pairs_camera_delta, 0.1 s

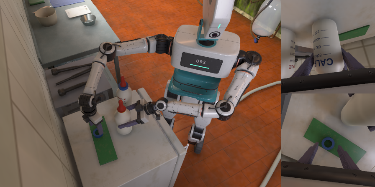R -250 196 1162, 1 63 77, 71 54 -45, 72. L -111 145 1162, -86 35 37, 3 77 -64, 91. Base. Camera 1942, -1 -64 -77

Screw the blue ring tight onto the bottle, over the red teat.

R: position x=+0 y=+8 z=+8 rotation rx=-0.1 ry=-0.2 rz=+0.1 | L: position x=+0 y=+0 z=+0 rotation rx=-0.1 ry=+0.0 rz=+0.0 grip=-9 | base forward=+0 left=+0 turn_left=+0.0
